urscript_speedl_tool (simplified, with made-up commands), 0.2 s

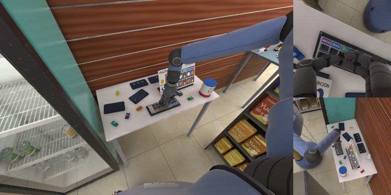R 153 666 553, 0 100 1, -73 0 -69, 8, tips 0 -17 159, 15 15 160, -15 13 159. Base. Camera 686, 0 74 67, 100 0 0

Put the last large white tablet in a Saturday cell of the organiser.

speedl(in_tool([0.000, 0.000, 0.000, 0.00, 0.00, 0.00]), a=5)
rq_move(234)
set_thumb([0.000, 0.000, 0.000])
set_index([0.000, 0.000, 0.000])
set_middle([0.000, 0.000, 0.000])
set_base([0.000, 0.000, 0.00])
